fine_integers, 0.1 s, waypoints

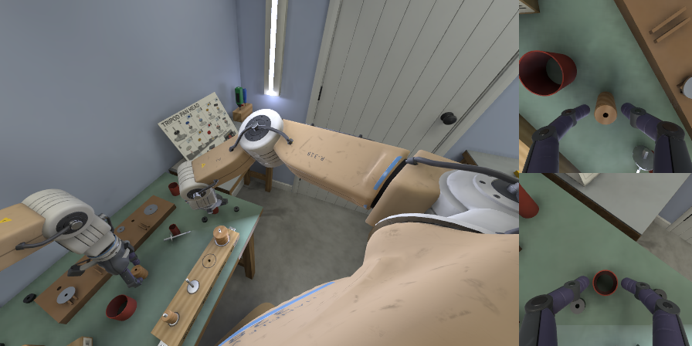R 526 -149 45, 46 -19 -87, -39 -92 0, 42, tips 0 -30 146, 0 29 146. L 445 139 43, 0 1 -100, 100 -5 0, 42, tips 0 29 146, 0 -29 147. Base. Camera 85 -49 614, 58 -44 -69, -60 -80 0
52593,-14937,4478,28844,-5796,7716,4239,0,-3004,14556,0,2895,14631,44458,13874,4263,-22678,-21651,-47,4152,0,2926,14595,0,-2886,14686,0,0,0

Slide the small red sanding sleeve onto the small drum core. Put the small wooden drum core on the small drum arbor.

52610,-14912,4481,28856,-5797,7726,3246,0,-2540,14572,0,2391,14617,44454,13851,4189,-22588,-21749,-40,3050,0,2426,14595,0,-2286,14685,18,-3,-9
